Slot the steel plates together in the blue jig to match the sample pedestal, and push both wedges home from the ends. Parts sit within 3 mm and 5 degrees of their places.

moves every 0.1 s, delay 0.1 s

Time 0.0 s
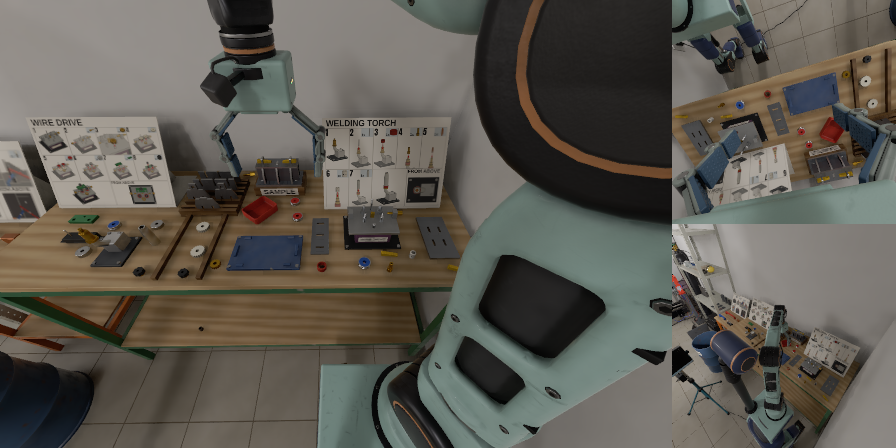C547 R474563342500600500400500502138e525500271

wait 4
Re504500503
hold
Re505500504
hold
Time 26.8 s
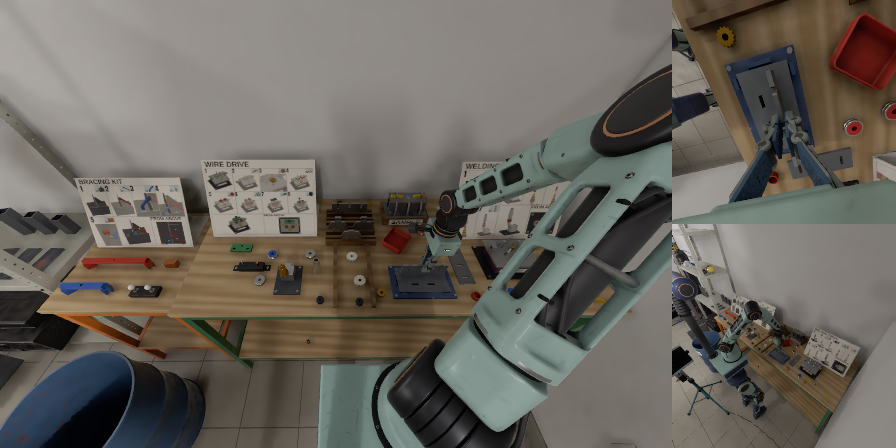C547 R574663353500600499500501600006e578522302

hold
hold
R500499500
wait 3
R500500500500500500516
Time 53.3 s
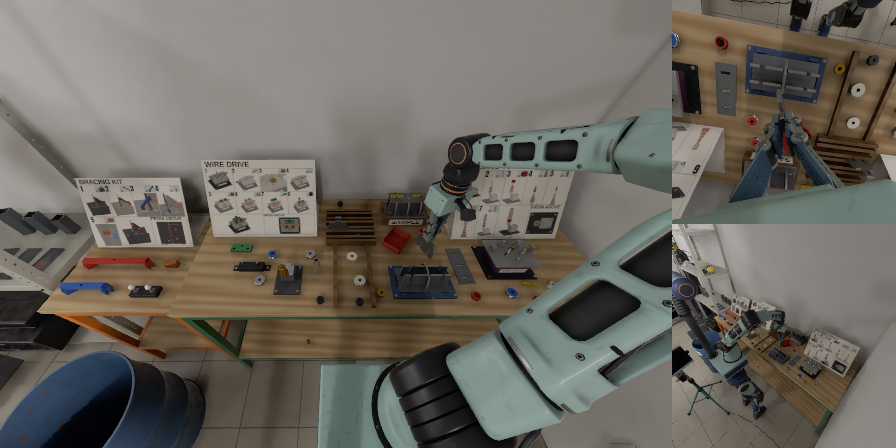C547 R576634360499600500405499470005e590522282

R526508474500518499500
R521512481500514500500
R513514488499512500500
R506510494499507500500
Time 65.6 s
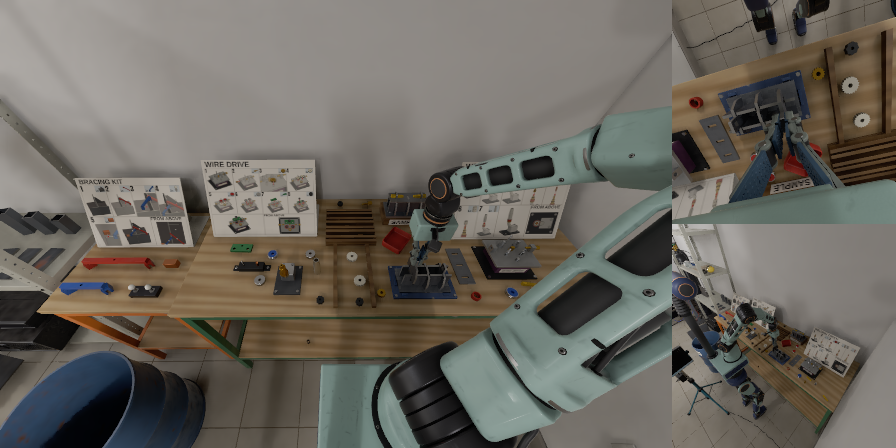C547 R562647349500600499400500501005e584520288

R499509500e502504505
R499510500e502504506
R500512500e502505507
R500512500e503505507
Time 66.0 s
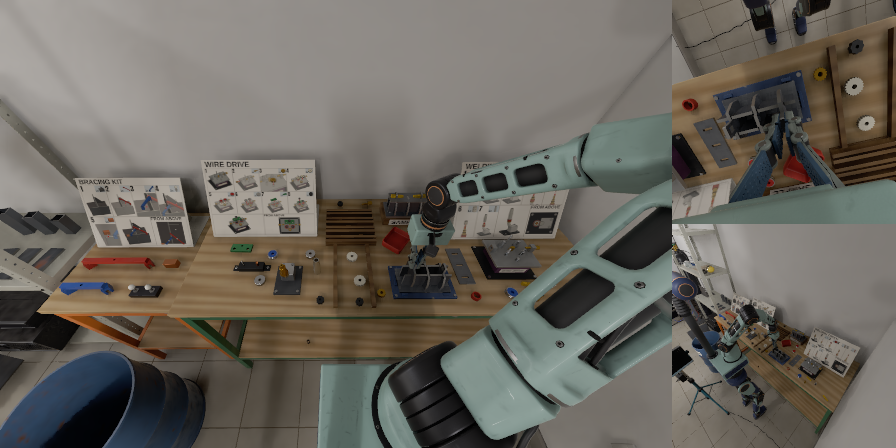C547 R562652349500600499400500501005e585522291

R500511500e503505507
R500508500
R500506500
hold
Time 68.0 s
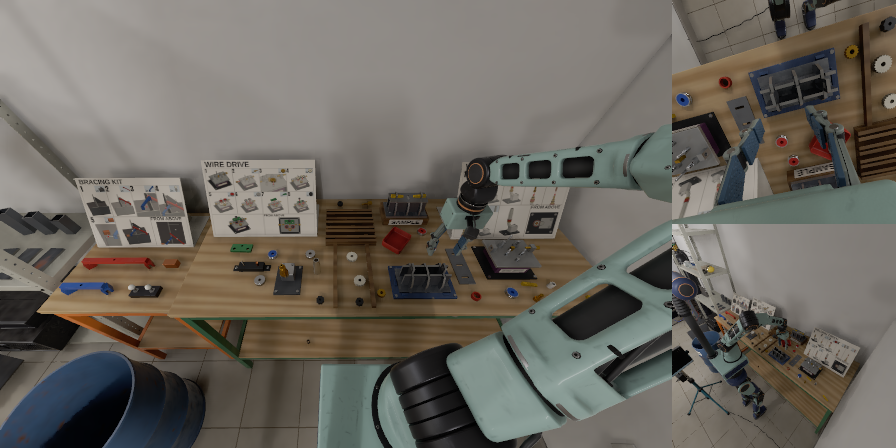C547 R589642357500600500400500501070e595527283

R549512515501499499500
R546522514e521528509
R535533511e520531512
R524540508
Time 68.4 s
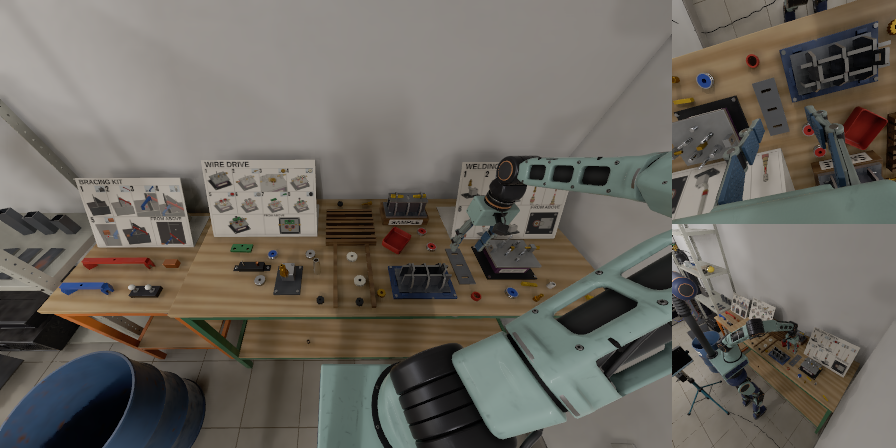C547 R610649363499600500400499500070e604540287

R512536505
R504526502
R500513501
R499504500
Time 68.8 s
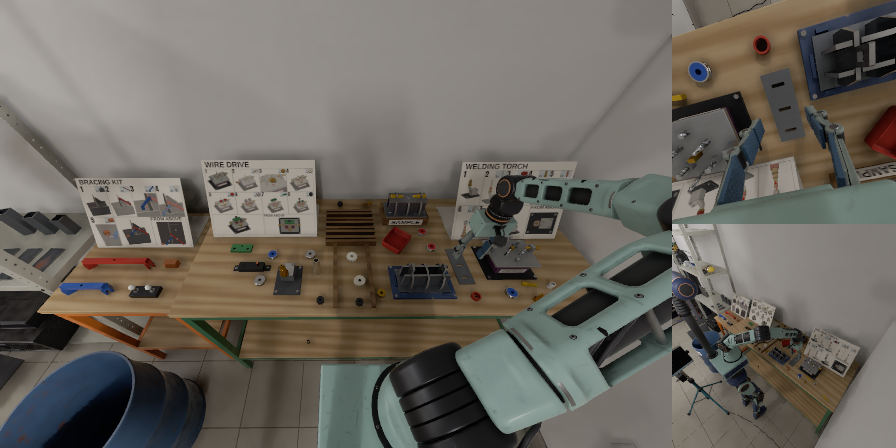C547 R615663364500600500400500500070e607546291

hold
R500500500500500500500
hold
R500501500
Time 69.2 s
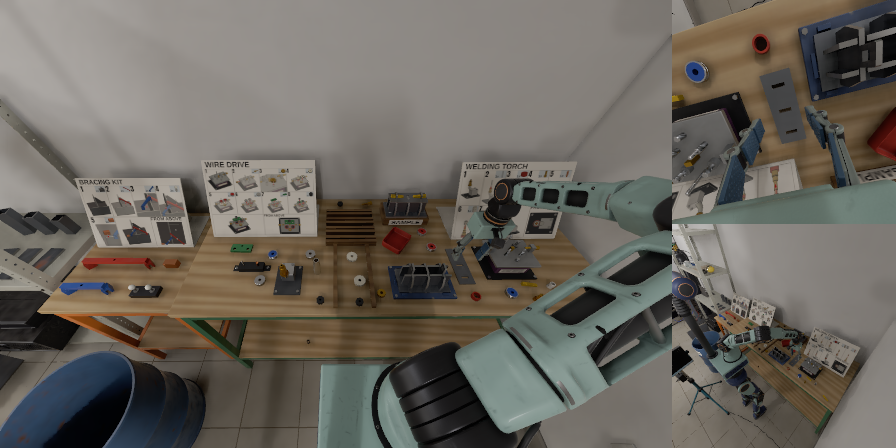C547 R615663365500600500400500500070e607546291

R499508501
R499517502
R500522502
R500523501500499500500e505515505
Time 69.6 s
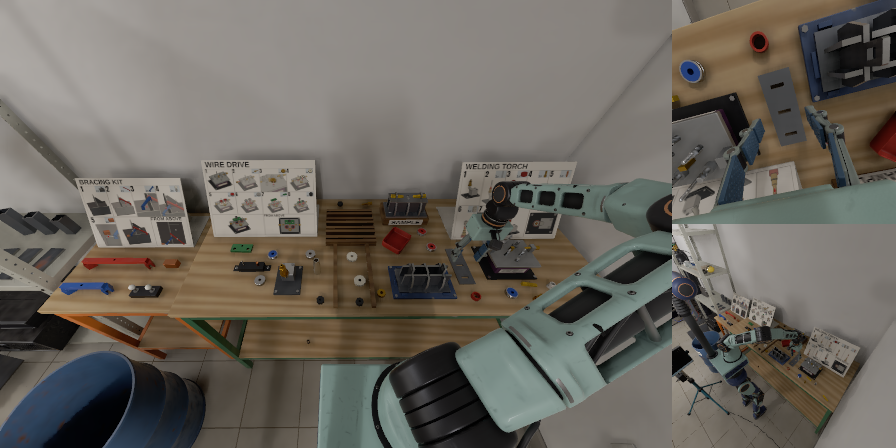C547 R614667365500600500400500500070e607548293

R499520500
R500516500
R500509501
hold
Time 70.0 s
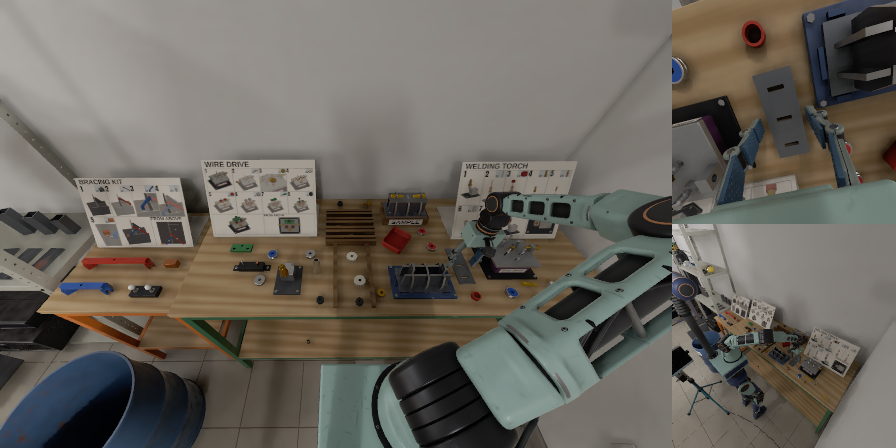C547 R614676365500600500400500499070e609554295

hold
hold
R500500499500500500460
R500500499500500500460
R500500500500500500460
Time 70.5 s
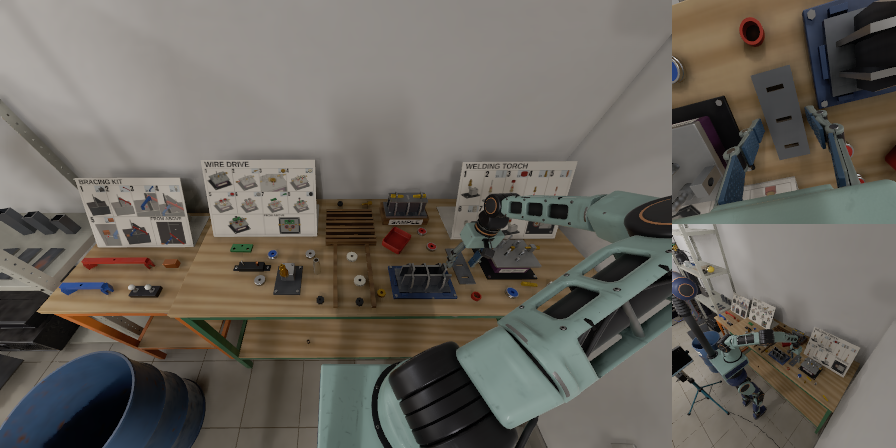C547 R614676365500600500400500499064e609554295

R500500500500500500460
R500500500500500500490
R500500500500500500490
R501500500500500500490
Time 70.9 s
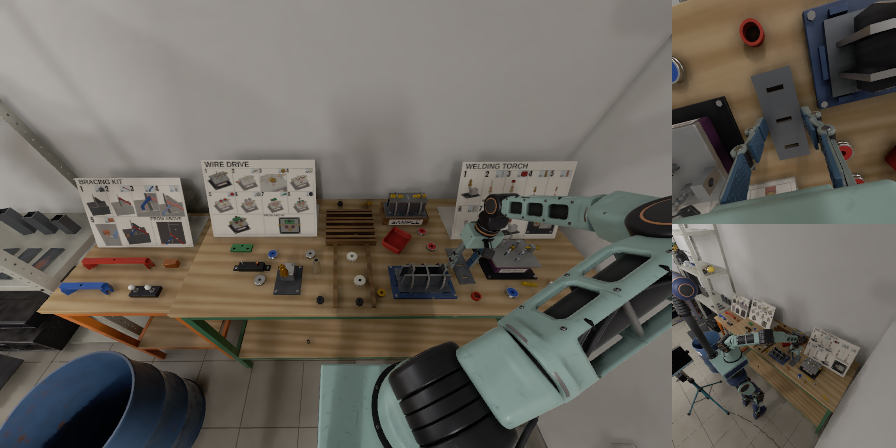C547 R614676365500600500400500499055e609554295

hold
hold
R500500500
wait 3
R500489500
R500476500
R498461500e495479488
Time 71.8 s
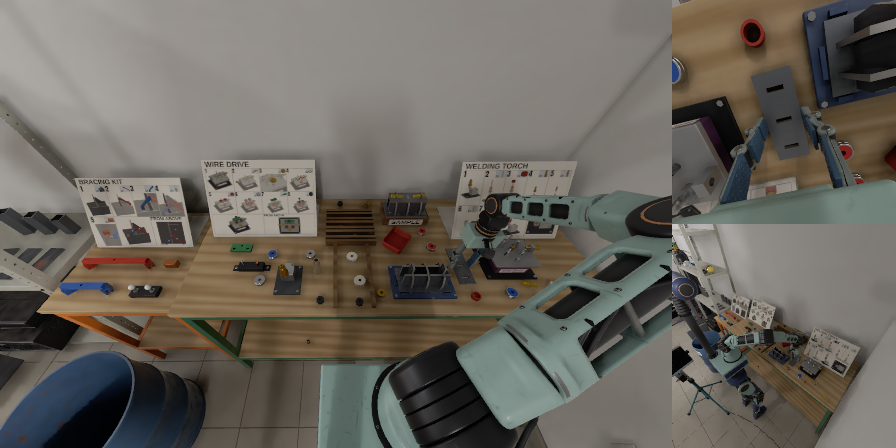C547 R614674365500600500400500499055e608551294

R495452499e493475485
R489449495
R482453492500498500500
R480467492500488500500
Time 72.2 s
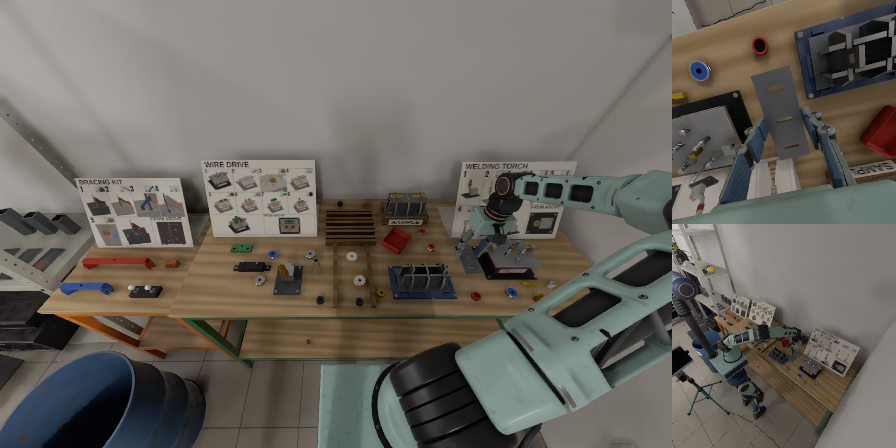C547 R611654364500600501400500499055e603538287

R482481493499477501500
R484490493499471501500e503499490
R483492493500469500500e504500490
R481494492500470500500e502499491
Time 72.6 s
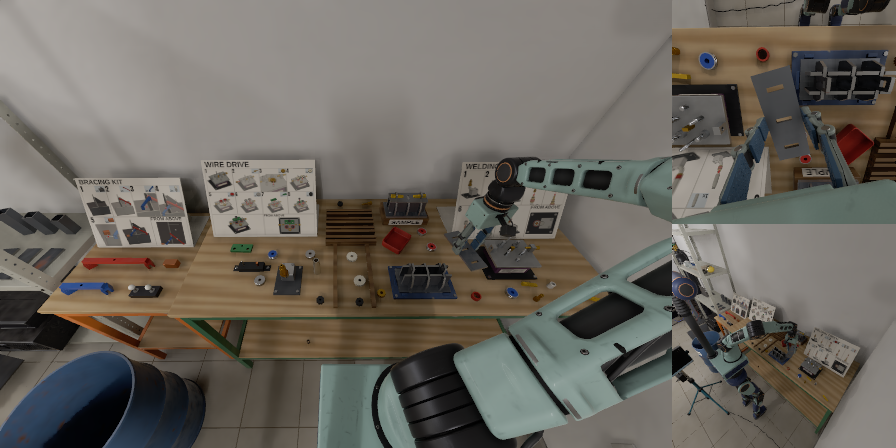C547 R604646361500600500405500469055e602535283

R479495491500470500500e501499492
R477497490499470500500e502500493
R475498490499469500500
R477500491500469501500
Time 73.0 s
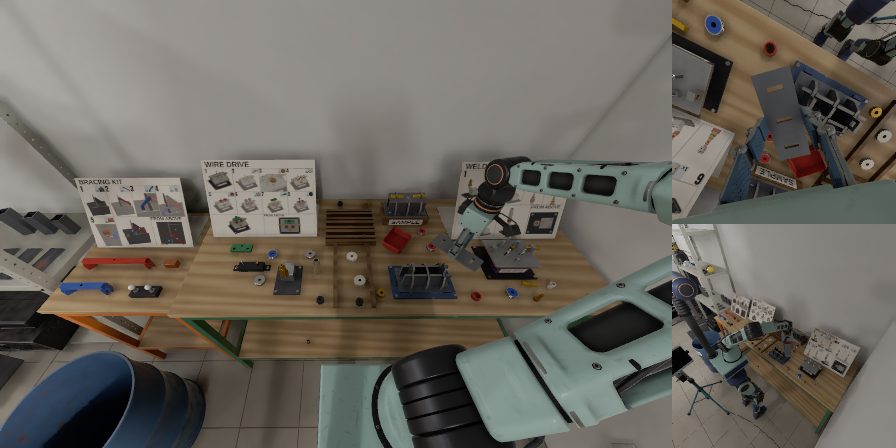C547 R593644357500600500433500426055e603535279

R479500491500470501500
R482500492500470501500
R483500493500470500500e506507497
R482502493499473500500e506508499
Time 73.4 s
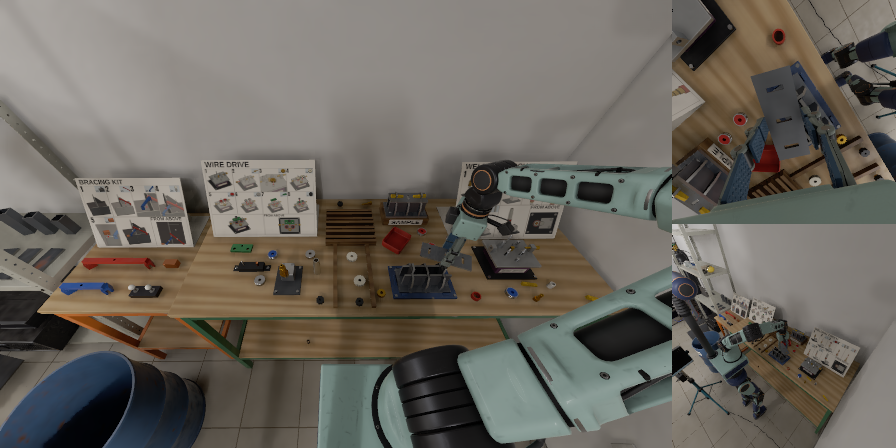C547 R585645353500600501473500404055e605536277

R480503492499478500500
R480506492500488501500
R482509492
R489506495
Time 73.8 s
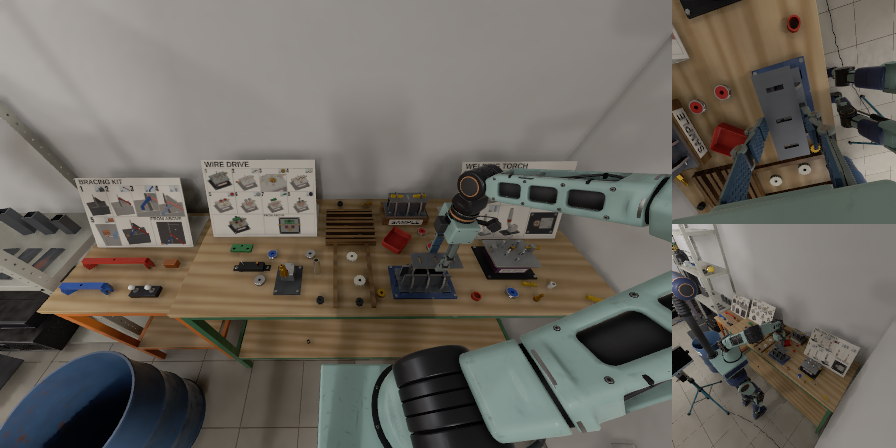C547 R576647350499600500500500400055e605537278

R496501499500500500500
hold
hold
R500500499
R500502499
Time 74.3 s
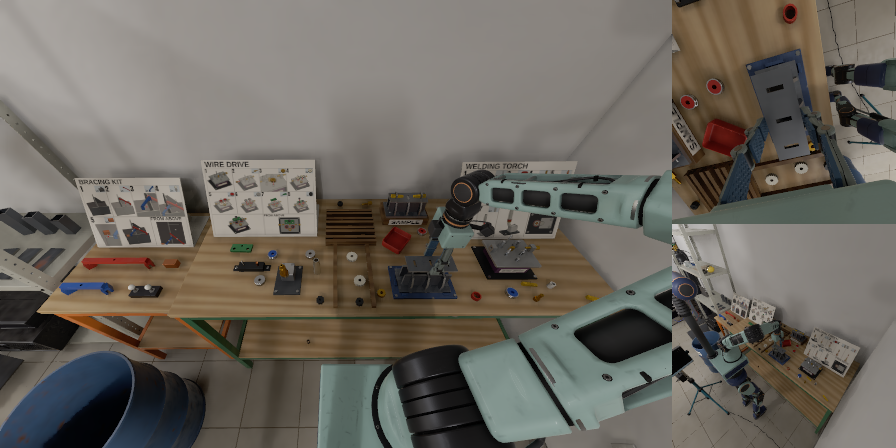C547 R574648349499600500500500400055e605537278

R499504499501500500500
R499503500
R500503500
R501503500
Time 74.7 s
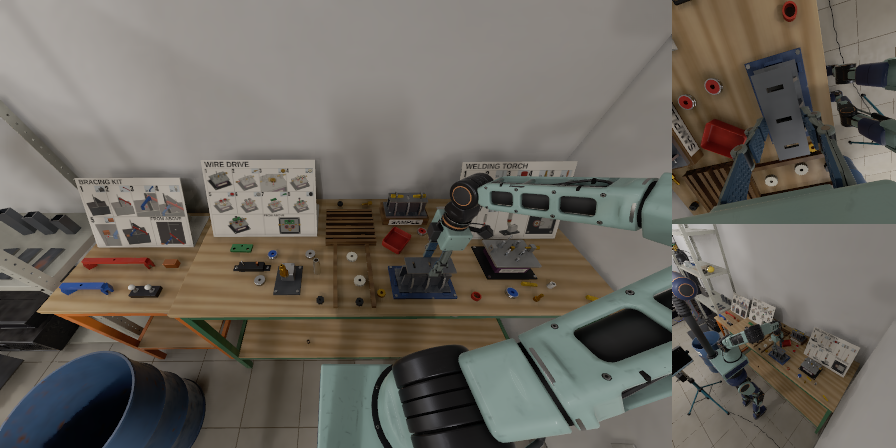C547 R574650349499600501500501400055e605537278

R501503500
R500504500
R500504500
R500504500
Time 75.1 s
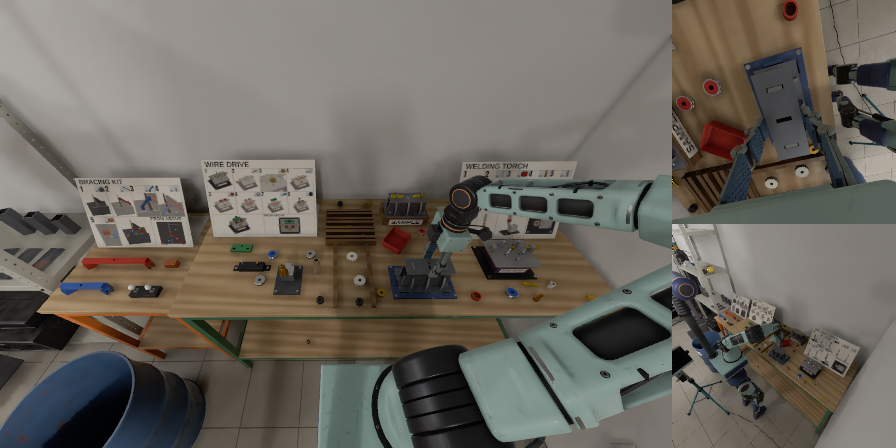C547 R574652349499600501500501400055e606538279

R500504500
R499505500
R499505500
R500504500e504506501
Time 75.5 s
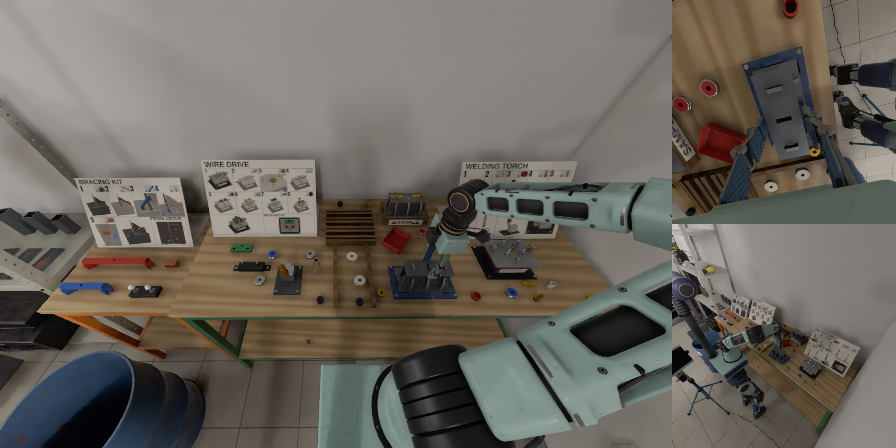C547 R574654349499600501500501400055e606539280

R500504499e504506501
R500505500e502503502
R500503500e500501502
Re500501500
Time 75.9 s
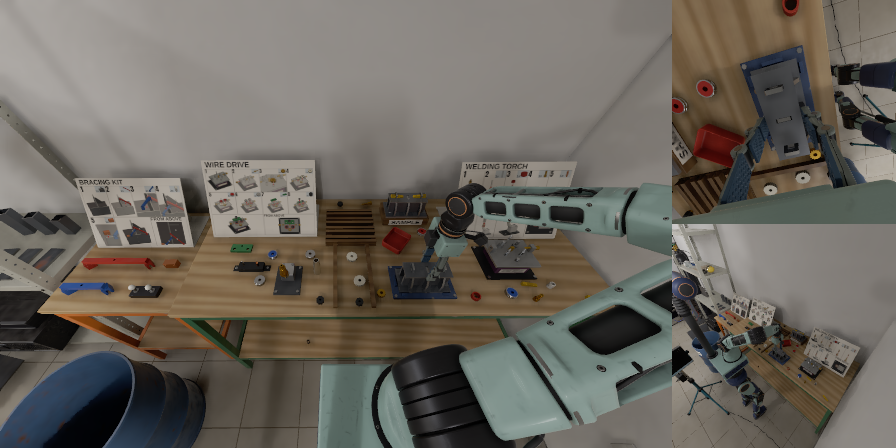C547 R574657349499600501500501400055e607541281

hold
hold
R500499500
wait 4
R500500500500500500512
hold
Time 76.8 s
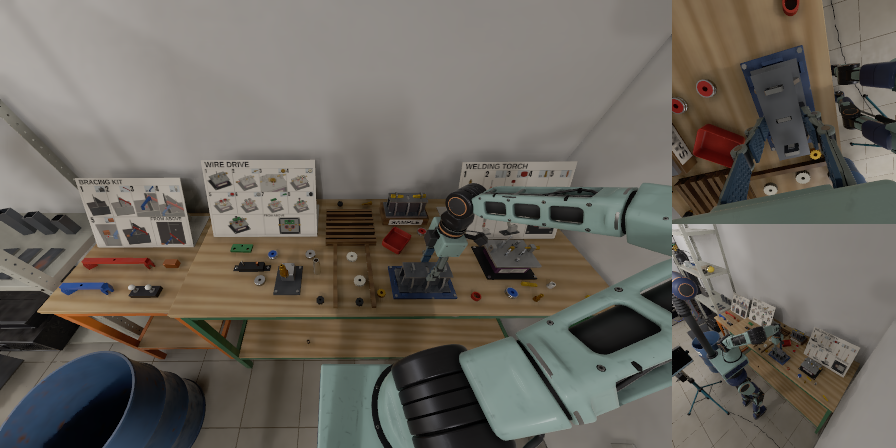C547 R574657349499600501500501400056e607541281

hold
hold
R500495500
R500485500
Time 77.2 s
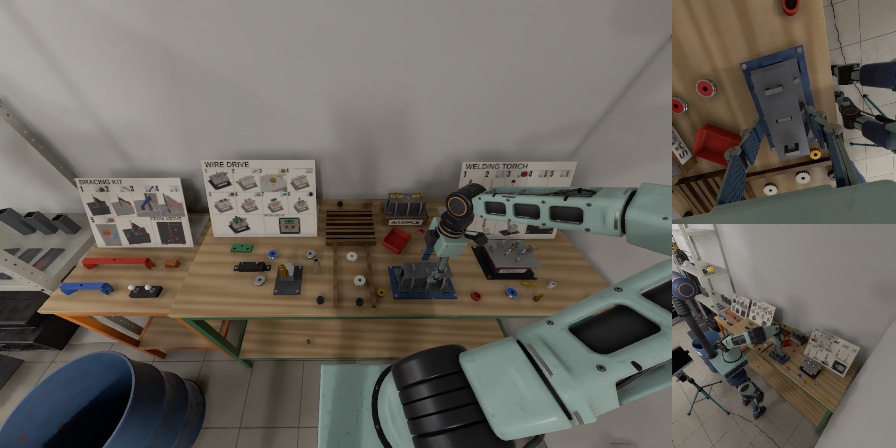C547 R574657349499600501500501400068e607541281

R505476499500500500460
R514471499500500500460
R528475499500500500460e502496479
R542483499499500500460e508505479
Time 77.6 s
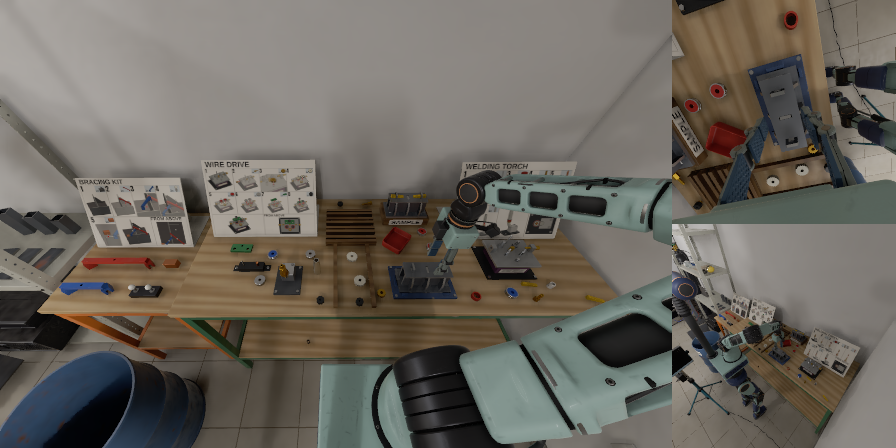C547 R579646349499600501500501400050e605537276

R551491499e510509481
R554496499e509511484
R554499499e509512488
R554500499e509513491
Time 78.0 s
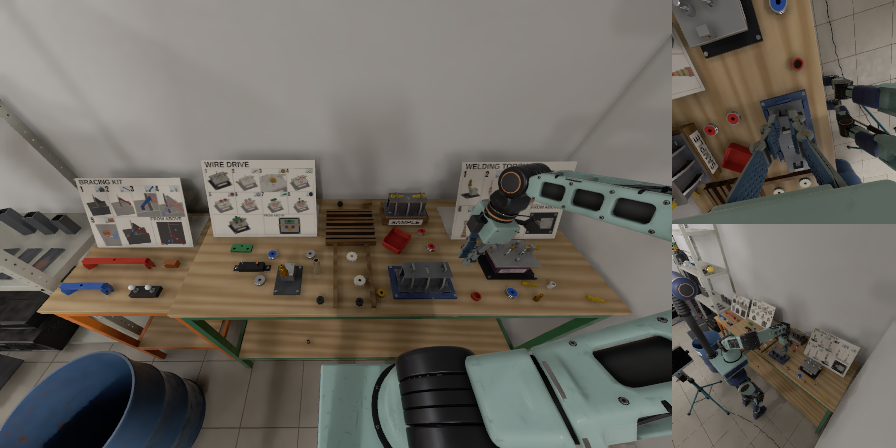C547 R603642348499600500500500400016e610541266

R555500499500501499500e509513493
R554500499e508514496
R555500499e508514499
R554500499e507515502
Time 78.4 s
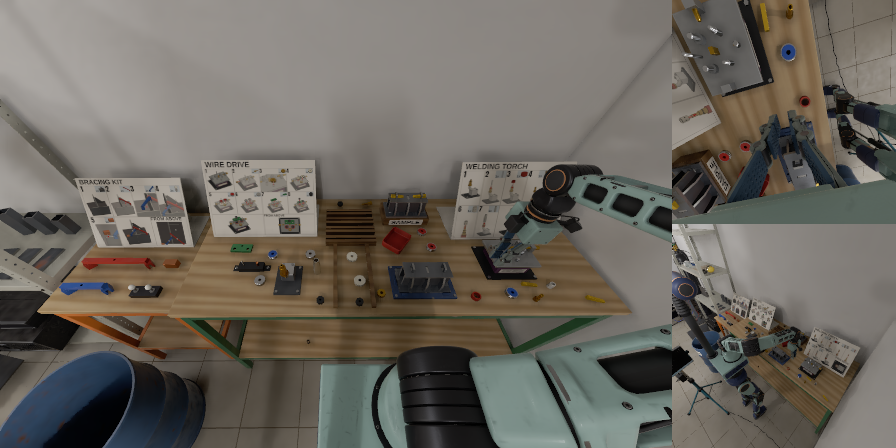C547 R627642348498600500499500400016e614548264

R554503499e507516505
R553507499e508519508
R549515499e509523510
R542527500e509527512
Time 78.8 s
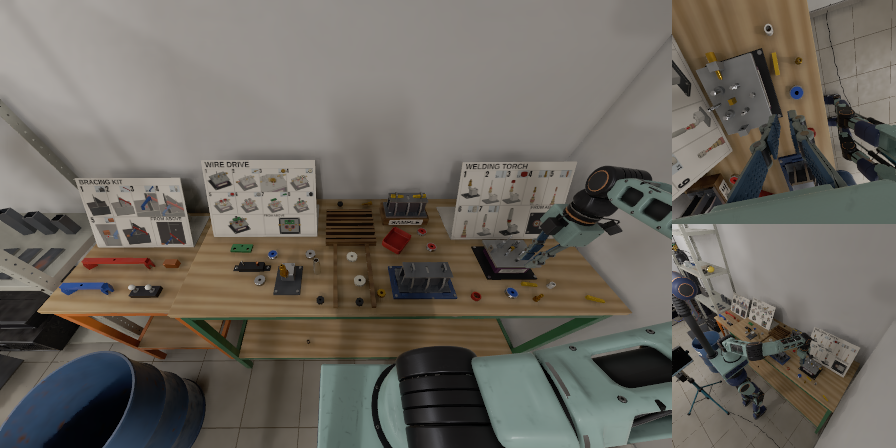C547 R650646347498600500499500400016e618557268

R533538500500501498500e508528512
R521545501e507528509
R510543500e506525506
R503533501
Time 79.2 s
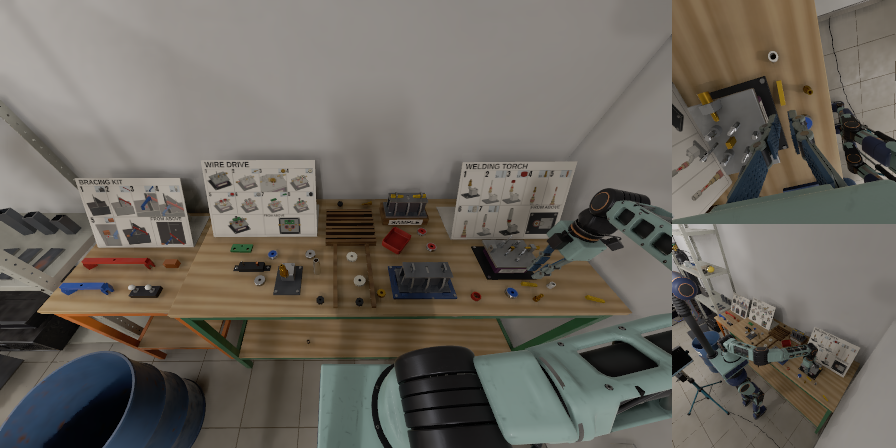C547 R660663346499600500498500400016e621570272

R500521501
hold
hold
hold
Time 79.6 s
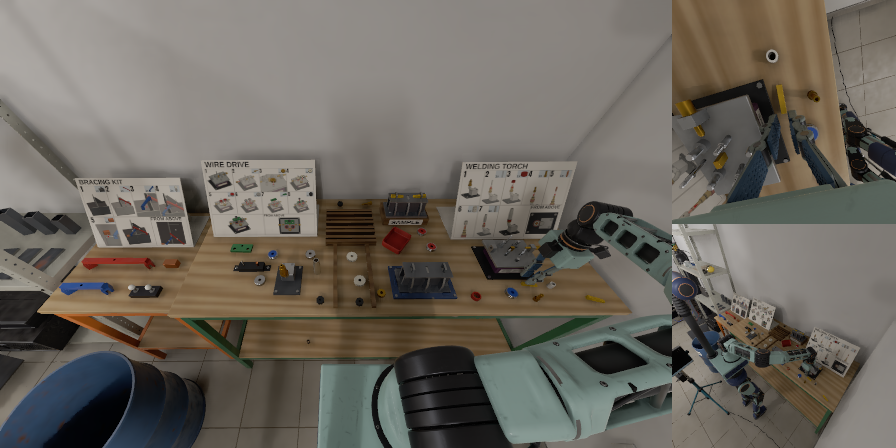C547 R660669346500600500498500400016e622572273

hold
R500502500
R500504500
R500506499
R500506499500499500500
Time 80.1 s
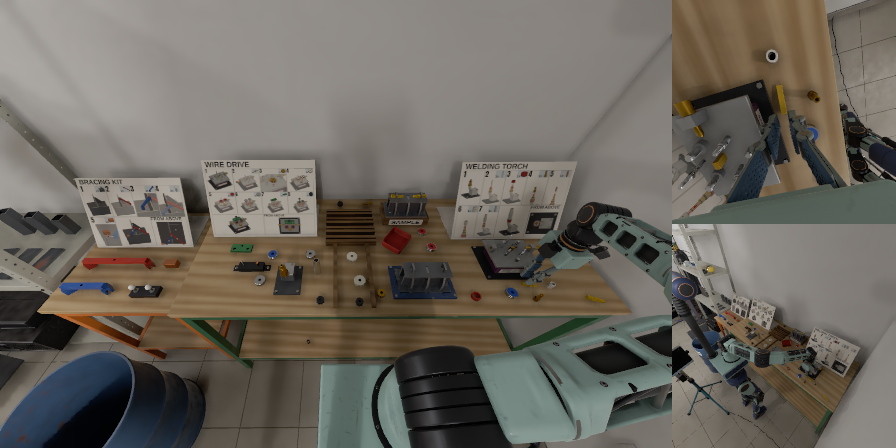C547 R660670346500600500498500400016e622573273

R500505499
R501505499
R501506500
R500506500
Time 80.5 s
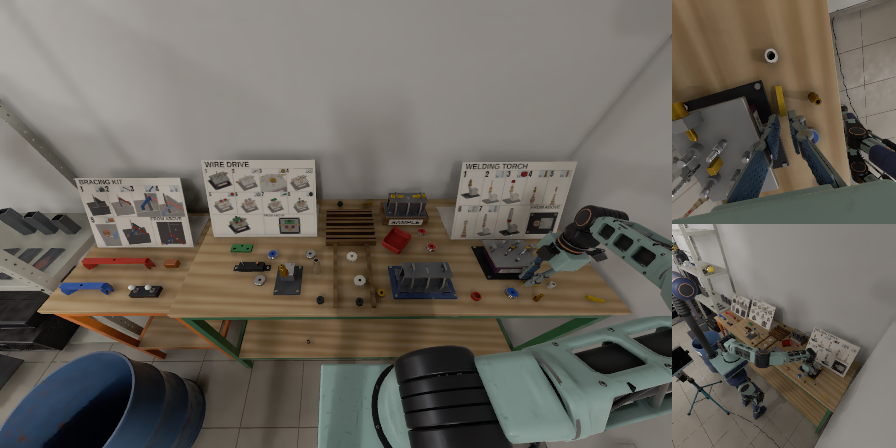C547 R661672346500600500499500400016e622574273

R500505500
R500506500
R500506500
R499506500
